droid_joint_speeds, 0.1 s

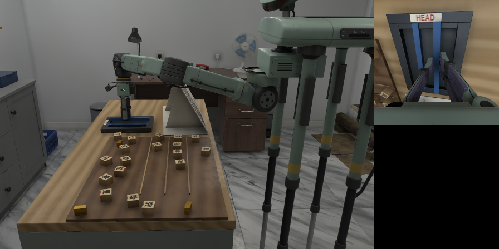R joints -19 109 98 75 75 95 -56, 797 -151 44, -1 16 -99, 4 -99 -16, 13. Torso joints 610. Base. Camera 519 1206 508, 0 -94 -35, -100 0 0

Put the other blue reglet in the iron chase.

[-0.34, -0.09, -0.18, 0.28, -0.07, -0.32, -0.01, 0.93, 0.000, 0.000, 0.000, 0.00]
